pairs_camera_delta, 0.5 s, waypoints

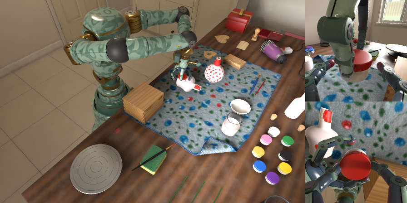R 129 -111 838, 1 66 75, -31 71 -63, 33, tips 0 -23 96, 0 21 96. L 127 -100 849, -5 75 -67, -100 -3 4, 54, tips 0 32 96, 0 -33 96. Camera 1463, 0 -67 -75

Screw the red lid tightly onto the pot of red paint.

R: position x=+0 y=+1 z=-1 rotation rx=+0.0 ry=-2.1 rz=-2.2 grip=-15 thumb thumb_x=+0 thumb_y=+33 thumb_z=-17 index index_x=+0 index_y=-39 index_z=-25 | L: position x=+0 y=+0 z=+0 rotation rx=+0.1 ry=-0.4 rz=+0.0 grip=+1 thumb thumb_x=+0 thumb_y=+0 thumb_z=+0 index index_x=+0 index_y=+0 index_z=+0
